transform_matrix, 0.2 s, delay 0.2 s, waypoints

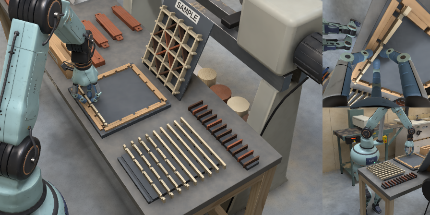R 302 285 41, -3 -3 -100, 100 -1 -3, 18, tips 0 -17 146, 14 9 146, -14 9 146. Base. Camera -65 -781 1092, 38 59 -71, 84 -55 -1
matrix: 0.006 1.000 -0.030 0.302 0.999 -0.007 -0.035 0.285 -0.035 -0.030 -0.999 0.041; gripper: 0.018; thumb: 0.000 -0.017 0.146; index: 0.014 0.009 0.146; middle: -0.014 0.009 0.146
base: 0.000 0.000 0.000

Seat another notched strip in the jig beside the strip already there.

matrix: 0.006 1.000 -0.015 0.301 1.000 -0.007 -0.028 0.285 -0.028 -0.015 -1.000 0.047; gripper: 0.019; thumb: 0.000 -0.018 0.146; index: 0.015 0.010 0.147; middle: -0.015 0.009 0.147
base: 0.000 0.000 -0.001
